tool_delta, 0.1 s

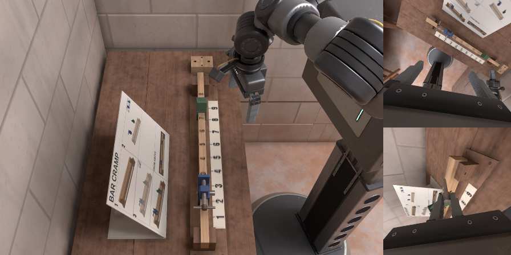R 116 1098 1082, -73 61 -32, 47 78 42, 16. L 129 740 639, 0 100 0, -30 0 95, 110. Base. Camera 1251, 0 80 60, 100 -1 0

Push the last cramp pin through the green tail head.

R462503508503500481484 L500500500 B500500500
